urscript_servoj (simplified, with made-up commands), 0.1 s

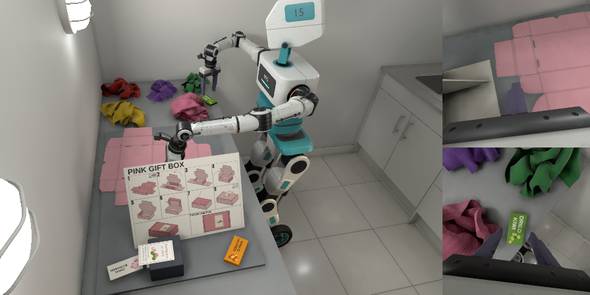R joints 88 83 -83 127 90 -95 110, 343 -360 954, 2 -4 -100, -91 -42 0, 74. L joints 99 28 -114 38 110 -62 0, 728 342 966, 39 -5 -92, -13 -99 0, 0. Torso joints 366. Base. Camera 807 1329 1932, -25 -74 -63, -96 28 6
right: servoj([1.5299, 1.4399, -1.4492, 2.2190, 1.5701, -1.6502, 1.9128])
right: rq_move(108)
left: servoj([1.7265, 0.4965, -1.9833, 0.6657, 1.9234, -1.0756, -0.0040])
left: rq_move(255)
set_torso([0.366])
set_base([0.000, 0.000, 0.0000])

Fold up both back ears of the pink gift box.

right: servoj([1.7167, 1.3788, -1.4541, 2.1800, 1.6902, -1.7824, 1.9360])
right: rq_move(187)
left: servoj([1.7236, 0.4965, -1.9787, 0.6638, 1.9200, -1.0761, -0.0047])
set_base([0.000, 0.000, 0.0001])
